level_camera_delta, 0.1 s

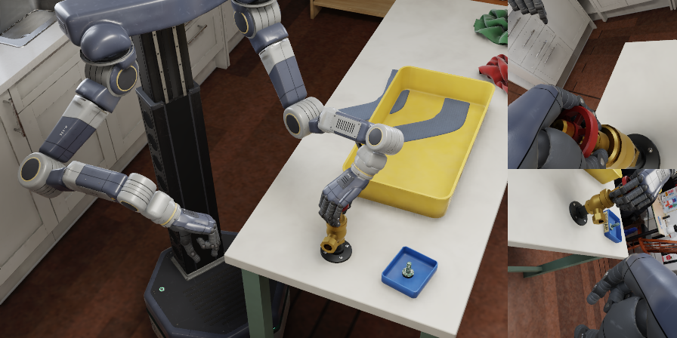R -201 1229 1065, 12 94 -32, 93 0 36, 15, tips 15 26 124, 15 68 126, 7 43 74, -10 40 66, -21 39 60. L 123 1262 1209, 1 100 1, 92 -1 39, 20, tips 16 -33 122, 22 -68 124, 4 -67 123, -13 -68 122, -28 -70 109. Base. Camera 1405, -5 67 74, 100 7 0

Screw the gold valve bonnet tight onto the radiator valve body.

R500500500500500500499t500500500i500500500m500500500r500500500l500500500 L501500500499523501487t500498500i500501500r500500500l500500500 B500500500
